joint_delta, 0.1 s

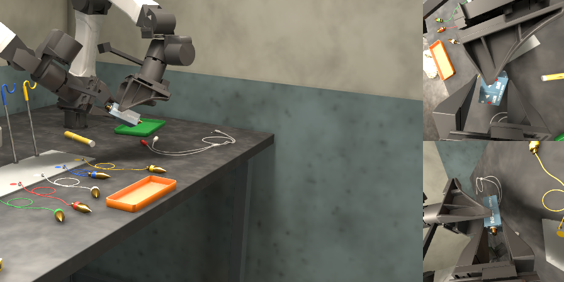R joints 53 2 129 -7 72 -107, 333 79 124, 23 81 -53, -5 -54 -84, 30. L joints 15 11 102 61 58 63, 333 97 124, -6 -54 -84, -73 60 -33, 64. Camera 1088 -1066 413, -39 89 -25, 91 41 6

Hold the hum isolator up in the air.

R500500501500500500490 L500500500500498499504
